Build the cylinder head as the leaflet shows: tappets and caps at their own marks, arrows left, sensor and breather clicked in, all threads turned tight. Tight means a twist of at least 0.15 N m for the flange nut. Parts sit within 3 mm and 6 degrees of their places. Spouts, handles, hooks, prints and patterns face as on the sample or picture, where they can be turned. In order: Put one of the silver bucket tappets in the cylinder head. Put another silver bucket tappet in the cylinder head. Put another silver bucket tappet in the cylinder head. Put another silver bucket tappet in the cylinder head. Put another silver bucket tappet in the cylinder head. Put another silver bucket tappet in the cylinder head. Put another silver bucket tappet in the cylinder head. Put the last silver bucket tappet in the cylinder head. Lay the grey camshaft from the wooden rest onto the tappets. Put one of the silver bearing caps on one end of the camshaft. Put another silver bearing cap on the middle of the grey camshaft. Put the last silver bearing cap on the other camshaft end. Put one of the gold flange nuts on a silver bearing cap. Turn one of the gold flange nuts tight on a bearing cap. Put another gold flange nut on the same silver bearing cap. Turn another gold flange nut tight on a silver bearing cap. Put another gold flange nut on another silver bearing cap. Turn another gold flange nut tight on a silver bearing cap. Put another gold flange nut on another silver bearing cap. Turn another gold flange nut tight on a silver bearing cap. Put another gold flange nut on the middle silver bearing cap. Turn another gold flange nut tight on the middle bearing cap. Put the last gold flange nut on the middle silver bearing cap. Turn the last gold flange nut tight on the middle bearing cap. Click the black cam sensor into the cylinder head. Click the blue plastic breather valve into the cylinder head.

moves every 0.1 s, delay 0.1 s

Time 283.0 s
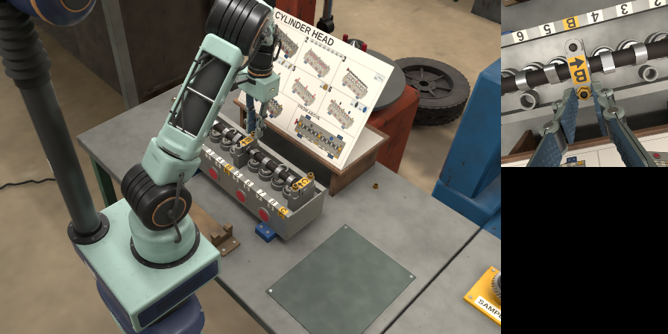C546 R501729507494600493422500563021e494610440

R499500500501447499500
R499500499501447500500e511503494
R499500500502446500500
R500501500502447501500
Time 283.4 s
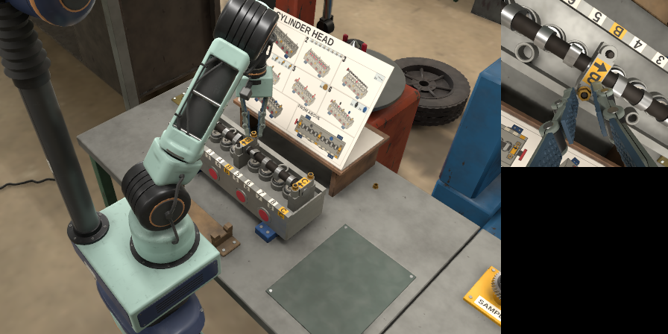C546 R501729507501600493401500488021e498612439

R500500500501447501500
R500500499501447501500e516507490
R499500499501447501500
R500500500501447501500
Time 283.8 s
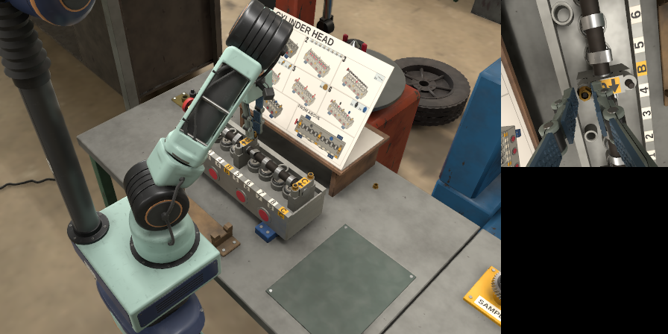C546 R501729507504600496432500427021e504613435

R500500500500447501500
R500501500500447501500e523515490
R500500500500447502500
R501500500500447502500
